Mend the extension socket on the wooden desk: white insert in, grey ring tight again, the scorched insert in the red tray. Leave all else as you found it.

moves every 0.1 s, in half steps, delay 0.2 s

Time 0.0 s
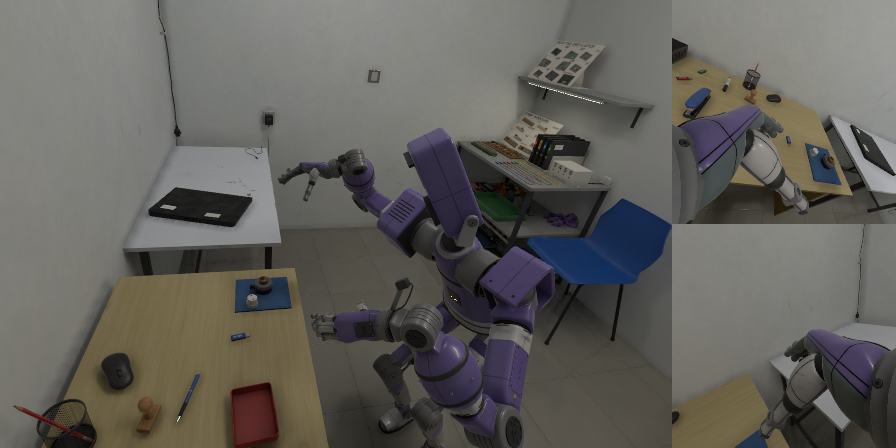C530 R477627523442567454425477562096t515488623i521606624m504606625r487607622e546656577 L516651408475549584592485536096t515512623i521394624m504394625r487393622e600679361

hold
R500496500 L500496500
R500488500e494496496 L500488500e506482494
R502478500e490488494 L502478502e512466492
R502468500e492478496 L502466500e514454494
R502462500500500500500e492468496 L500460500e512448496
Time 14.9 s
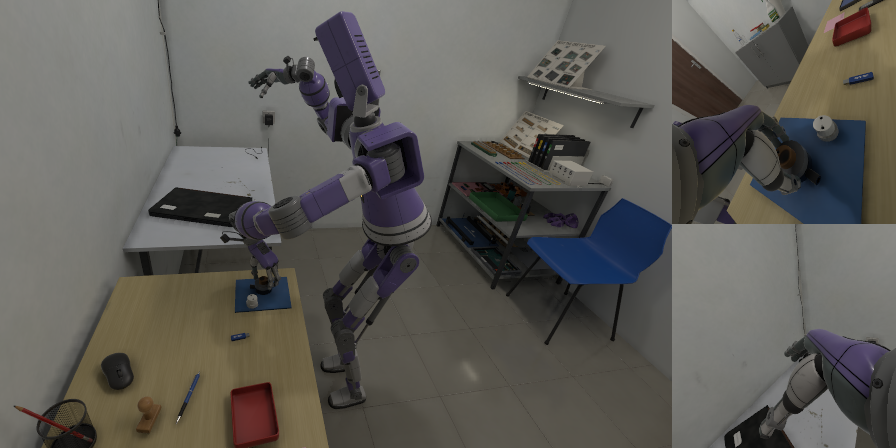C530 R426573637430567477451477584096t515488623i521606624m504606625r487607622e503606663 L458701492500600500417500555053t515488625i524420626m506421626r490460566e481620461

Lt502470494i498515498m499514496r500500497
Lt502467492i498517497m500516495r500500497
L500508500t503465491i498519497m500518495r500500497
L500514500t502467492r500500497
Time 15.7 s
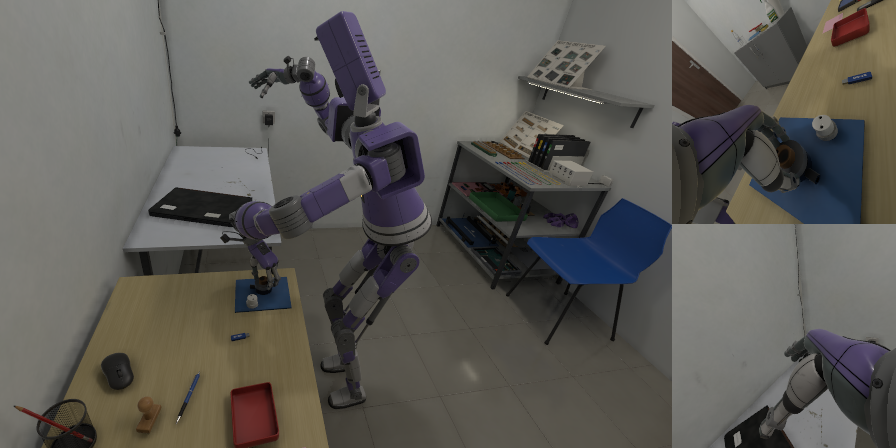C530 R427573637429567477451477584096t515488623i521606624m504606625r487607622e504606663 L457701492500600500417500556050t515486624i524421625m505422624r490460560e481620461

L500520500500460498500t502477497r500499498
L502518500500450500500m500513498
L500516500500434502500t503475496r500499499
L500516500500426502500t503473495i498514498m500514497r500499499e518512480
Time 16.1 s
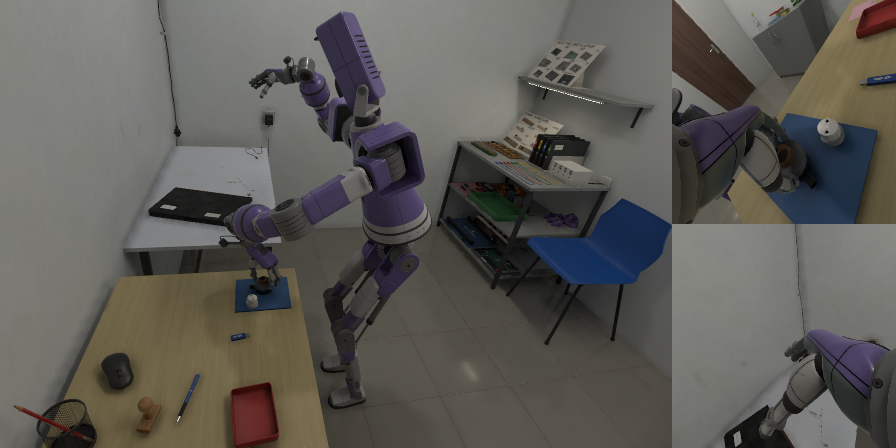C530 R427573637430567477451477584096t515488623i521606624m504606625r487607622e504606663 L457702492500600500407500536051t514487624i524421625m506421625r490458557e482621461

L500514500500426500500t503471494i498515498m500515497e520510478
L500512500500430500500t503469494m500516497e524510472
L500512500500418502500i498516498e536512460
L500512500500402502500e551512449
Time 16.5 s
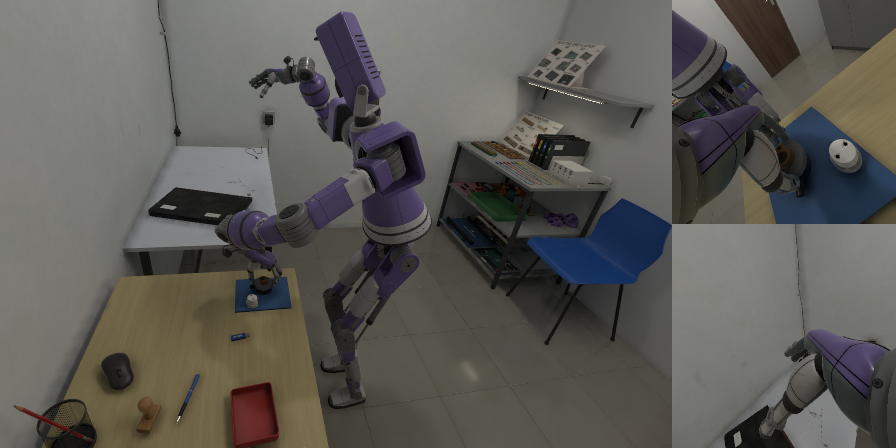C530 R427573637430567477451477584096t515488623i521606624m504606625r487607622e504606663 L457701492501600500401500485051t514487624i524421625m506422625r490457555e485623456

L500510498500396502500i498515498e561510443
L500510498500396500500e567508441
L500512498500394500500t503471494i498514498m500514497e575504439
L502512498500394500500t503472495e579500443
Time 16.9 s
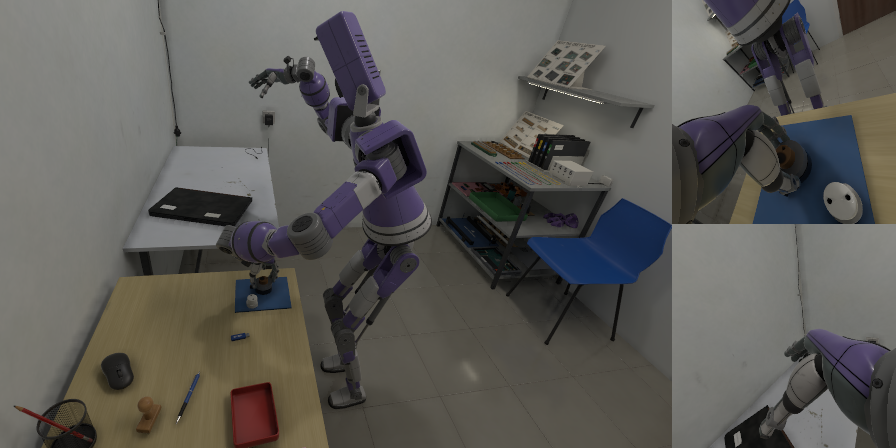C530 R427573637429567477451477584096t515488623i521606624m504606625r487607622e504606663 L457701492500600499434499425051t514488624i525422625m506422625r490457555e495624446

L502512498500394502500i498513498e579496447
L502512496500398502500t502473495e570492457
L502512496500404500500m501513497
L504512496500414500500e556506481
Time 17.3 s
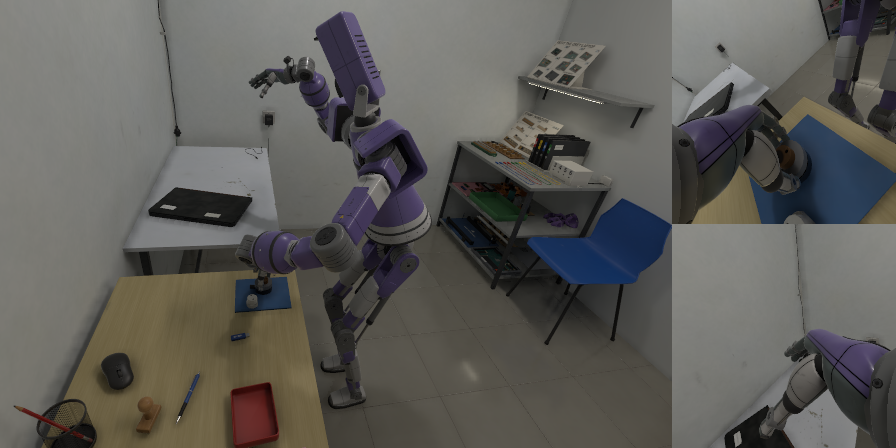C530 R427573637430567477450477584096t515488623i521606624m504606625r487607622e504606663 L457701492500600499506499400051t514488624i525422625m505422625r490457555e510623434

L504514498500416500500e566532493
L504512500500416500500e576560511
L504512500500414500500e580576527
L504514500500408500500t505473495i498512498e572580543
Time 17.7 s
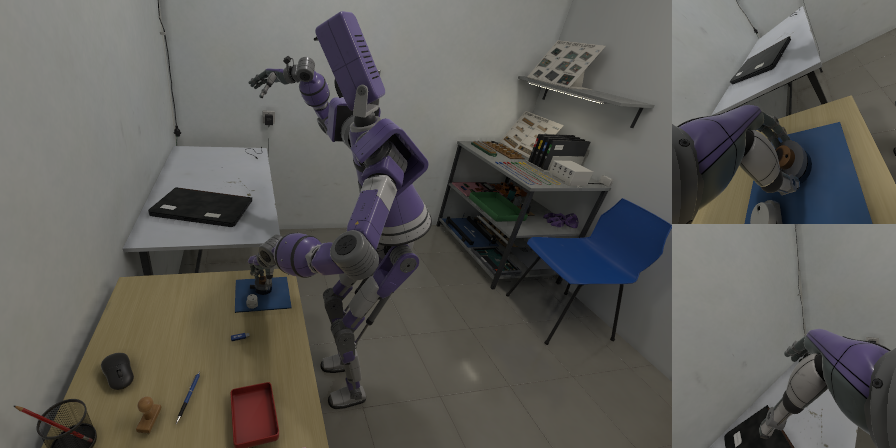C530 R426573637430567477450477584096t515488623i521606624m504606625r487607622e504606663 L457701492500600500564500423051t513488624i525422625m506422625r490457555e523624429

L504512498500398500500
L504512498500394500500
L504512500498394500500
L504512500498394500500
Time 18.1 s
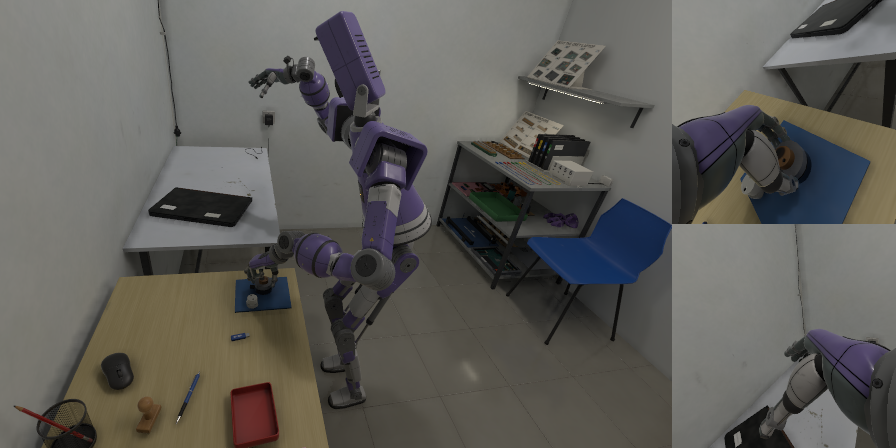C530 R427573637430567477451477584096t515488623i521606624m504606625r487607622e504606663 L457701492500600501598500482051t513488624i525422625m506422625r490457555e537640437

L504512502500392500500t506473495m499513497e497574614
L504512502500392498500e479562618
L504510502498396498500e469548618
L504510504498412498500
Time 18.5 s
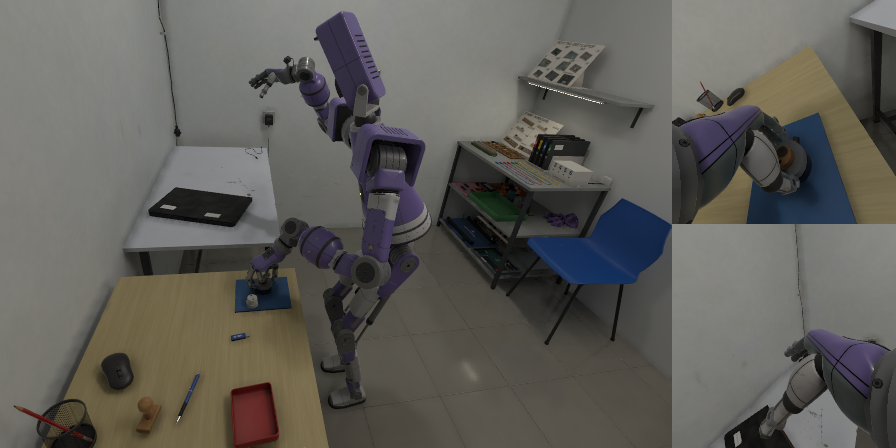C530 R427573637430567477451477584096t515488623i521606624m504606625r487607622e504606663 L457701492499600501582500557051t514488624i525422625m505422625r490457555e540657458

L502510504498432498500
L502510504500458498500t503474496
hold
hold
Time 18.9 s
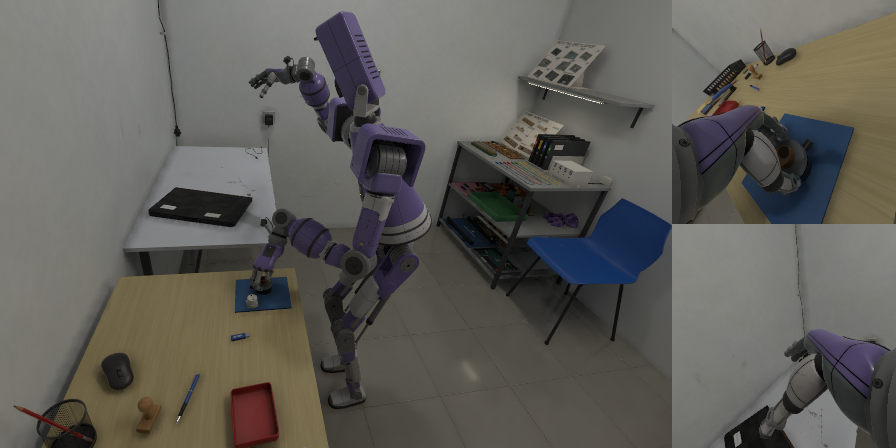C530 R427573637430567477451477584096t515488623i521606624m504606625r487607622e504606663 L457701492499600500537500593051t516487624i525421625m505422624r490457555e533664479

L500506504t502479497i498510499m501510498
L500500506t501492500i499504500m500504500
Lt500501500i500499500m500499500
hold
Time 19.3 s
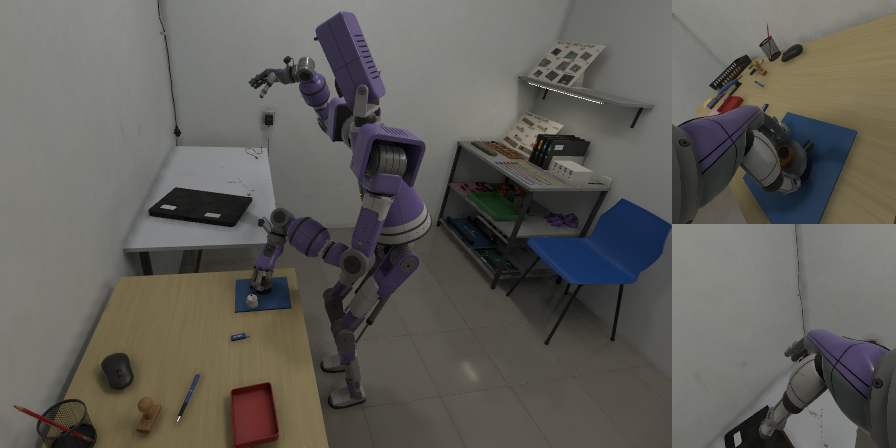C530 R427573637430567477451477584096t515488623i521606624m504606625r487607622e504606663 L457701492500600500534500594051t515487624i524421625m505422625r490457555e532665481

L500502502500506500500t500502500i500499500m500499500
L500502502500516500500t500502500i500498500m500498500
L500502500500536500500t500505500i500496500m500495500r500500501
L500502500500556500500t500508500i500491500m501489500r500501505e525486434
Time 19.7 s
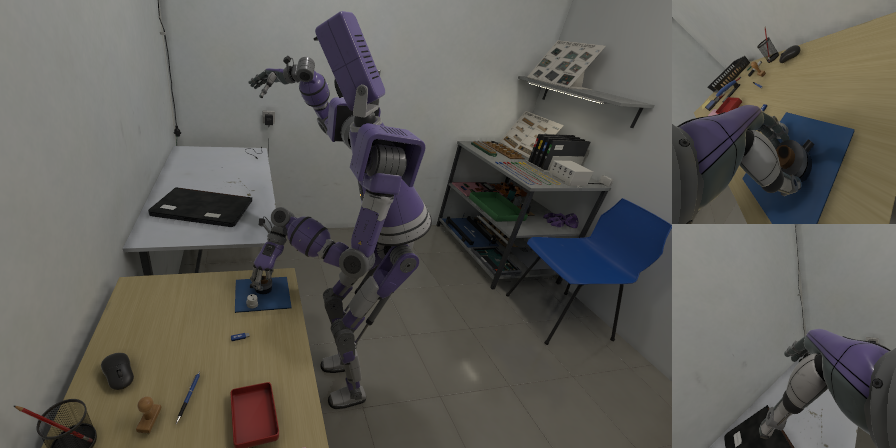C530 R426573637430567477451477584096t515488623i521606624m504606625r487607622e504606663 L457701492500600500537500593056t515490624i525419625m505420625r490457555e532665481

L500502498502578500500t500506500i499493500m501491500
L500500498502596498500t500503500m501496500r500501505
L500500498500606500500r500501505e523442382
L500500500502610500500t500499500r500501505
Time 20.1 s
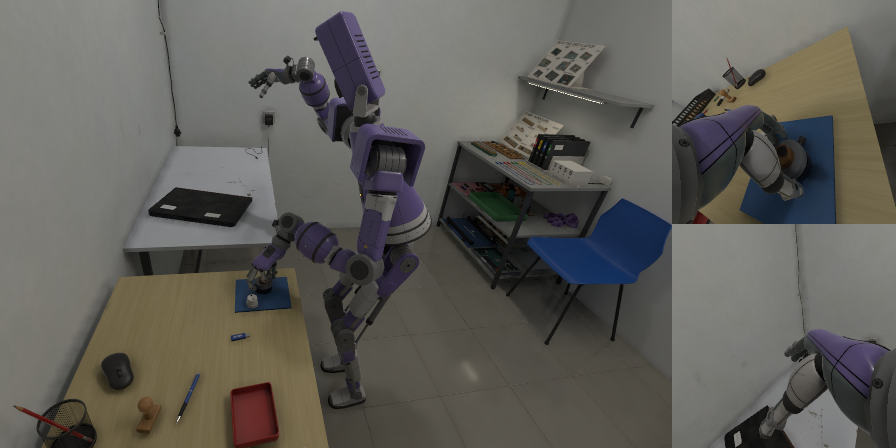C530 R426573637430567477451477584096t515488623i521606624m504606625r487607622e504606663 L457701492500600500575500566072t515497624i524411625m506409625r490458560e537662468

L500500500502606500500t500499500
L500498500502604500500r500501502
L500500498502604498500
L500498496504600498500
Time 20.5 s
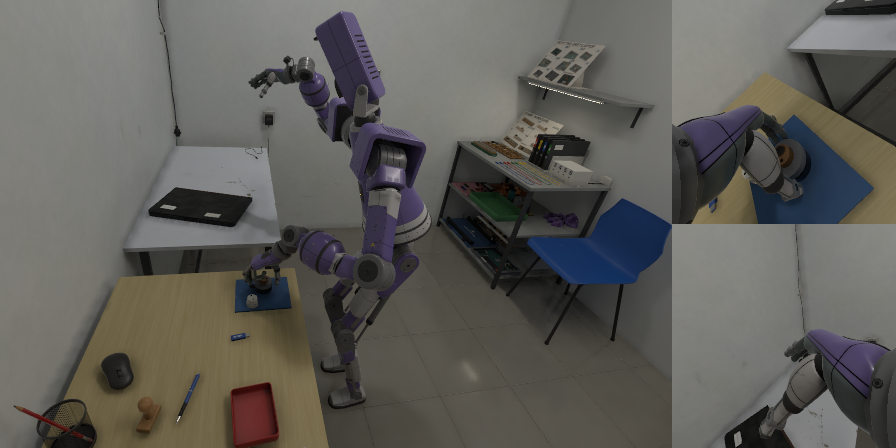C530 R426573637430567477451477584096t515488623i521606624m504606625r487607622e504606663 L457701493500600499600500492072t515497624i524410625m506410625r490459565e540648445

L498498496504592498500e440426455
L498498496504584500500
L496498496502584500500
L496498498502588500500
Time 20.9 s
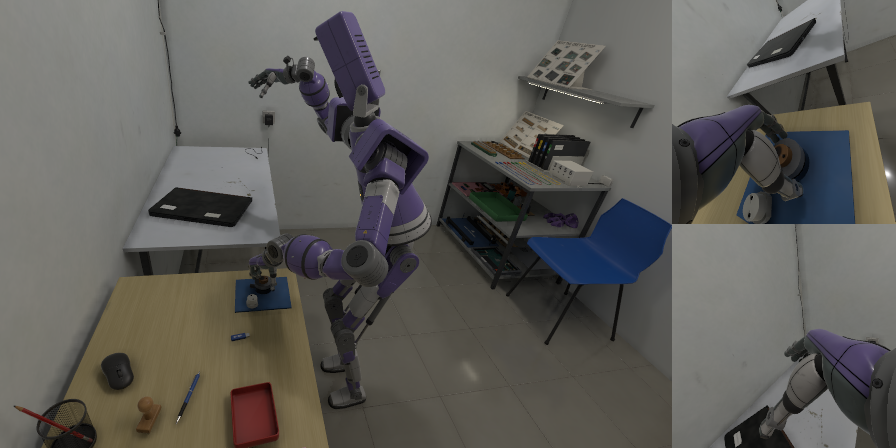C530 R426573637430567477451477584096t515488623i521606624m504606625r487607622e504606663 L457701492500600499569499428072t515496624i524410625m506410625r490460566e530632432

L496498500502592498500
L498498502502600498500
L500498502502604498500
L498498502502606498500e415500551
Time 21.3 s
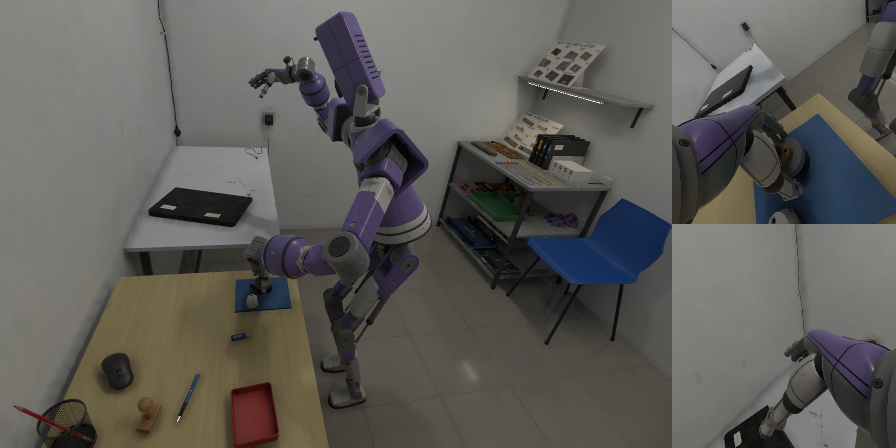C530 R426573637430567477451477584096t515488623i521606624m504606625r487607622e504606663 L457701492500600499510499401072t515496624i524410625m506410625r490460566e519628433

L498498502500608498500
L498496502498608500500
L498498502498608500500e425486561
L498498500498606498500
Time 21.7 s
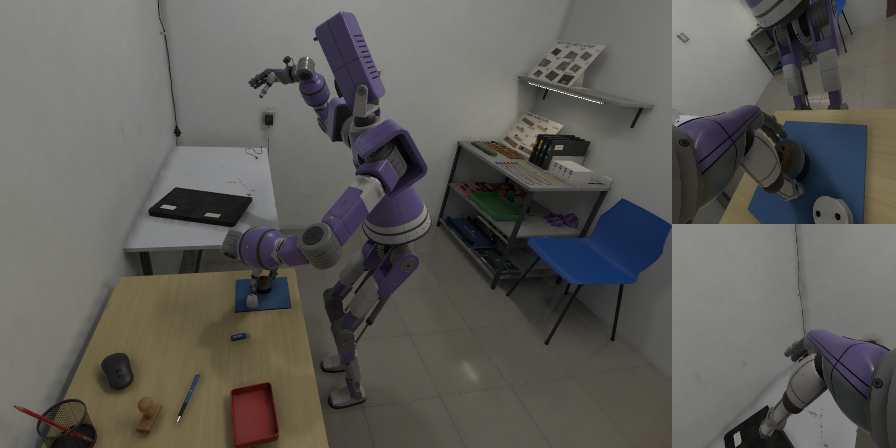C530 R426573637430567477451477584096t515488623i521606624m504606625r487607622e504606663 L457701492499600500436500423072t515496624i524410625m506410625r490460566e502629443

L498498500498606498500
L498498500498608498500e454484548
L498498500498608500500
L498498500498590500500
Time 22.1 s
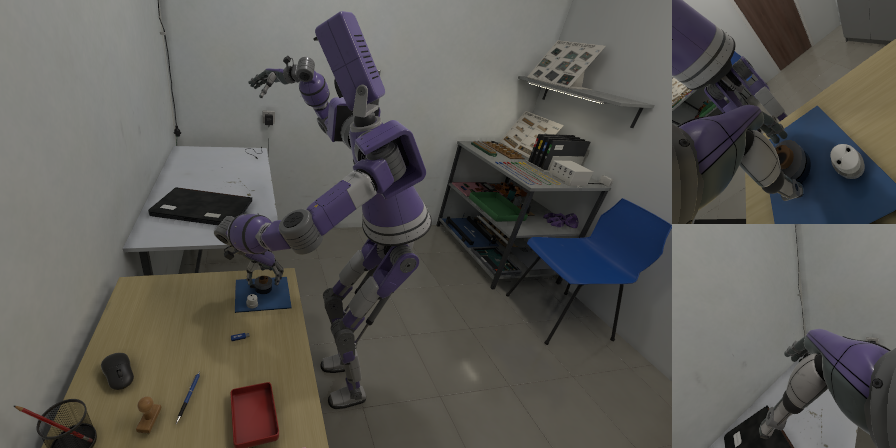C530 R426573637430567477451477584096t515488623i521606624m504606625r487607622e504606663 L457701492500600501400500492072t515496624i524410625m506410625r490460566e489627455

L498498502498570500500e476472520
L500500500498542500500
L500498500500516500500
L502500500500502498500
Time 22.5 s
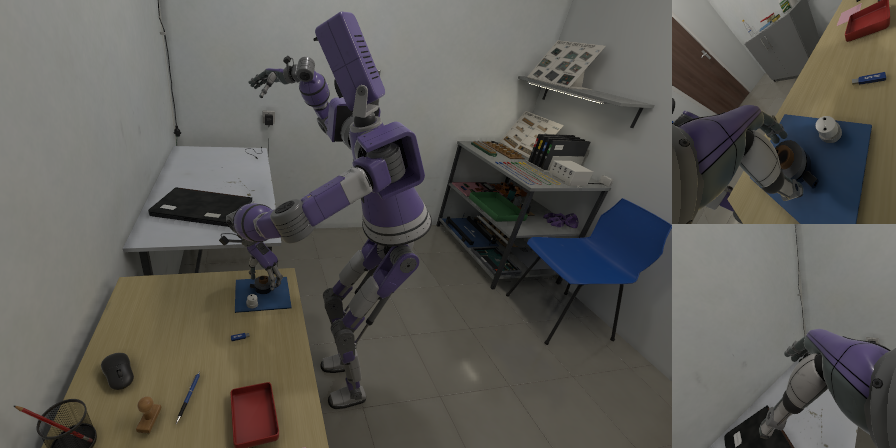C530 R426573637429567477451477584096t515488623i521606624m504606625r487607622e503606663 L457701492499600500414500551072t515496624i524410625m506410625r490460566e482622461

hold
hold
L500500502500498500500t500498500i500503500m500502500
Lt500492500i500508500m500508500
L500500502t500488500i500513500m500512500
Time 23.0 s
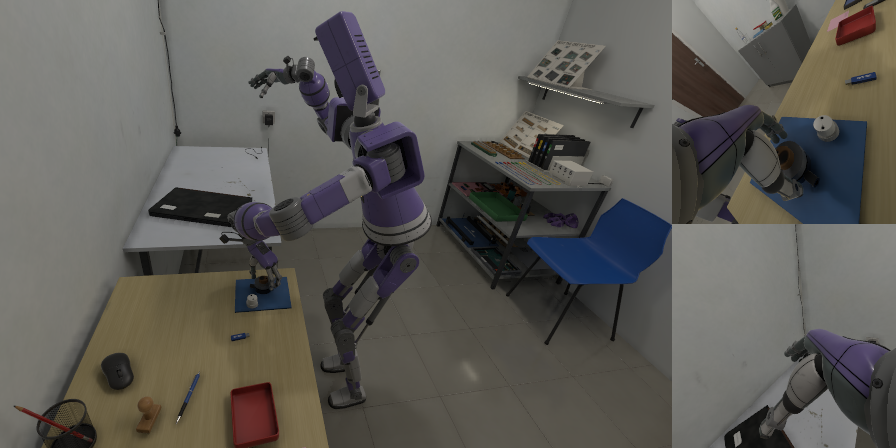C530 R426573637430567477451477584096t515488623i521606624m504606625r487607622e504606663 L457701492500600500415500553072t515496624i524410625m506410625r490460566e481621461

Lt500489500i500506500m500511500
L500500500500502500500t500502500i500505500m500505500
Lt500495500m500502500
Lt501480497i499510499m500507498r500500497
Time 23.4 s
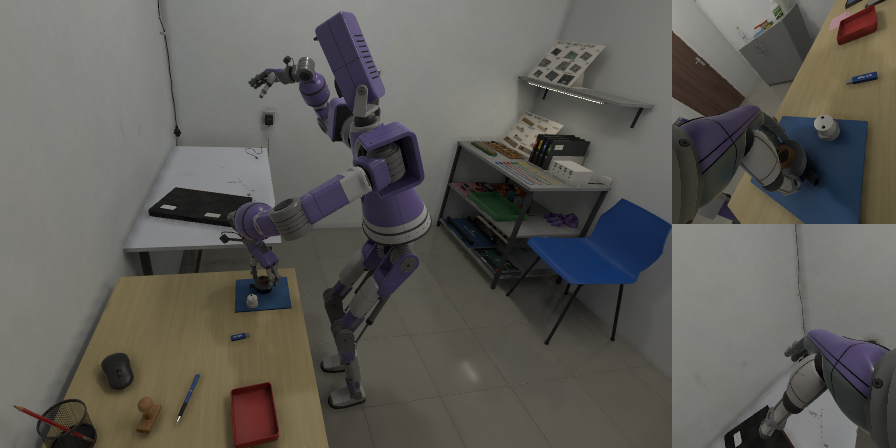C530 R426573637430567477451477584096t515488623i521606624m504606625r487607622e504606663 L457701493500600500415500552054t515489625i524420625m506420625r490460566e481621461

L498502500t502467493i499514498m500513497
L500508500t502465492i499516497m500515496r500500497
L502514500500494500500t502464491i498519496m500518495r500500497
L502514500500472500500t502466491r500500497
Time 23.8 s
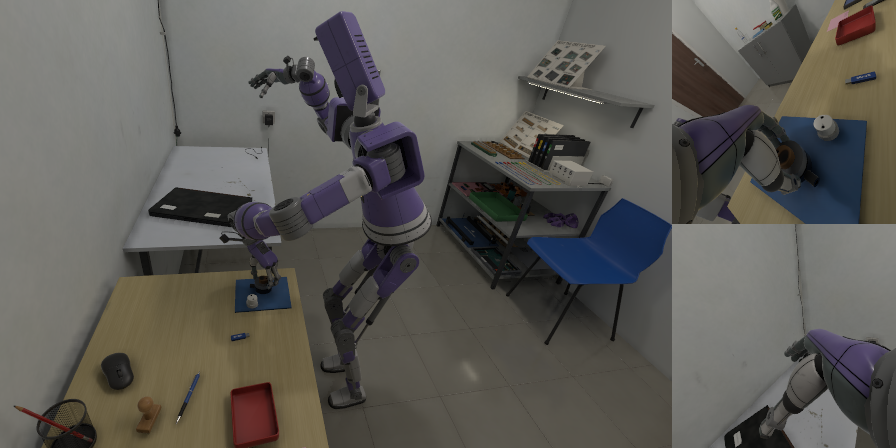C530 R426573637430567477451477584096t515488623i521606624m504606625r487607622e504606663 L457701493500600500415500553051t515487624i524421625m506421625r490460564e481621461

L500512500500446500500t503467492i498518497m500516496r500500497
L500512500500422500500t503468493i498516498r500499497e516512484
L500510502500400502500t503470494i498515498m500515497r500499497e524512470
L500510500500392502500t503472495m499514498e536514458
